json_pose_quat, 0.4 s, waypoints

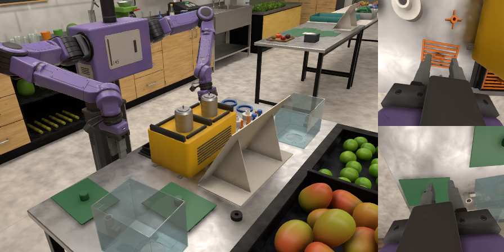R 466 -354 166, 0 1 -100, 100 9 0, 30. L 402 285 68, 25 -3 -97, -11 -99 0, 40. Base. Camera 1254 -886 718, -58 68 -45, 77 64 -4
{"right": {"position": [0.466, -0.354, 0.166], "rotation": [0.003, -0.673, -0.740, -0.003], "gripper": 0.030}, "left": {"position": [0.402, 0.285, 0.068], "rotation": [0.008, 0.991, -0.053, 0.126], "gripper": 0.040}, "base": [0.000, 0.000, 0.000]}

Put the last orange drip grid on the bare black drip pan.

{"left": {"position": [0.403, 0.287, 0.018], "rotation": [0.005, 0.990, -0.053, 0.131]}}
